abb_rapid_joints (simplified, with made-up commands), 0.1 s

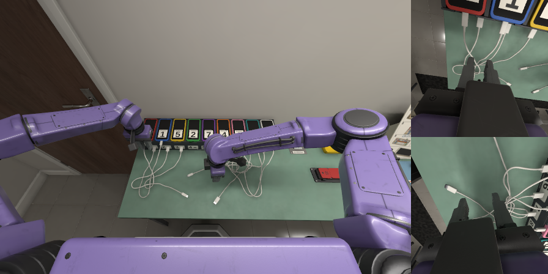R joints 92 27 67 116 -75 -83 20, 370 -41 916, 1 0 -100, 100 7 1, 47. L joints 107 55 55 106 72 81 -157, 481 263 952, -1 0 -100, -1 -100 0, 22. Torso joints 832. Base. Head 0 55. Camera 122 0 1537, 57 0 -82, 0 -100 0
T_ROB_R: MoveAbsJ [91.8,26.9,67.3,116.1,-75.2,-82.8,20.2], v10, fine, tool0;
T_ROB_R: g_MoveTo 47.0;
T_ROB_L: MoveAbsJ [107.2,55.4,55.1,106.4,71.5,80.6,-156.6], v10, fine, tool0;
T_ROB_L: g_MoveTo 22.0;
Set_torso [832.1];
Set_base [0.0,0.0,0.0];
Set_head [0.0,55.1];

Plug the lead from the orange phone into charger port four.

T_ROB_R: MoveAbsJ [90.7,28.4,67.1,121.7,-77.6,-83.9,7.1], v300, fine, tool0;
T_ROB_R: g_MoveTo 49.5;
T_ROB_L: MoveAbsJ [107.1,55.3,55.0,106.4,71.5,80.5,-156.5], v10, fine, tool0;
Set_torso [832.9];
